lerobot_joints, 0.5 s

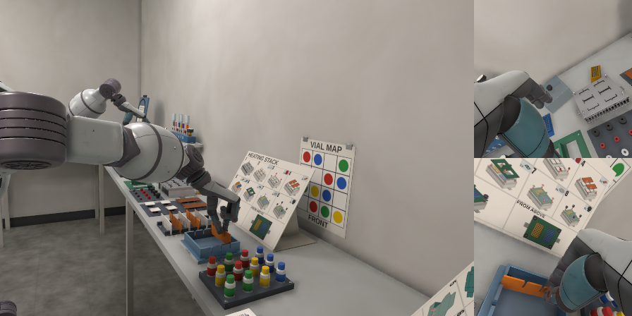R joints -3 116 33 109 67 -55 67, 771 -460 73, 4 -5 -100, 95 -30 6, 0, tips 21 46 153, 25 63 154, 9 56 79. L joints 125 62 -53 110 75 -97 41, 716 339 287, 0 0 -100, -100 0 0, 119, tips 22 14 152, 30 -130 154, 6 -130 154. Torso joints 283. Base. Camera 268 -1270 458, 55 82 -16, 84 -55 5
{"right_j1.pos": -3.4, "right_j2.pos": 115.7, "right_j3.pos": 32.7, "right_j4.pos": 109.2, "right_j5.pos": 66.9, "right_j6.pos": -54.8, "right_j7.pos": 66.7, "right_grip.pos": 0, "right_thumb_x.pos": 21.1, "right_thumb_y.pos": 45.8, "right_thumb_z.pos": 153.4, "right_index_x.pos": 25.4, "right_index_y.pos": 62.6, "right_index_z.pos": 154.4, "right_middle_x.pos": 9.0, "right_middle_y.pos": 55.6, "right_middle_z.pos": 78.8, "left_j1.pos": 125.2, "left_j2.pos": 62.4, "left_j3.pos": -53.5, "left_j4.pos": 109.8, "left_j5.pos": 75.1, "left_j6.pos": -97.4, "left_j7.pos": 41.0, "left_grip.pos": 100, "left_thumb_x.pos": 21.5, "left_thumb_y.pos": 13.7, "left_thumb_z.pos": 151.9, "left_index_x.pos": 29.9, "left_index_y.pos": -129.6, "left_index_z.pos": 153.6, "left_middle_x.pos": 5.8, "left_middle_y.pos": -130.1, "left_middle_z.pos": 154.5, "t1.pos": 283.4, "forward.pos": 0.0, "left.pos": 0.0, "turn_left.pos": 0.0}

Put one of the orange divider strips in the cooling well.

{"right_j1.pos": -4.0, "right_j2.pos": 114.8, "right_j3.pos": 32.8, "right_j4.pos": 109.1, "right_j5.pos": 67.3, "right_j6.pos": -53.2, "right_j7.pos": 67.0, "right_grip.pos": 0, "right_thumb_x.pos": 24.1, "right_thumb_y.pos": 58.8, "right_thumb_z.pos": 149.4, "right_index_x.pos": 26.4, "right_index_y.pos": 57.6, "right_index_z.pos": 152.4, "right_middle_x.pos": 9.1, "right_middle_y.pos": 54.8, "right_middle_z.pos": 79.3, "left_j1.pos": 125.3, "left_j2.pos": 62.3, "left_j3.pos": -53.5, "left_j4.pos": 109.9, "left_j5.pos": 75.1, "left_j6.pos": -97.5, "left_j7.pos": 41.1, "left_grip.pos": 100, "left_thumb_x.pos": 21.5, "left_thumb_y.pos": 13.7, "left_thumb_z.pos": 151.9, "left_index_x.pos": 29.9, "left_index_y.pos": -129.6, "left_index_z.pos": 153.6, "left_middle_x.pos": 5.8, "left_middle_y.pos": -130.1, "left_middle_z.pos": 154.5, "t1.pos": 283.5, "forward.pos": -0.2, "left.pos": -0.2, "turn_left.pos": 0.0}
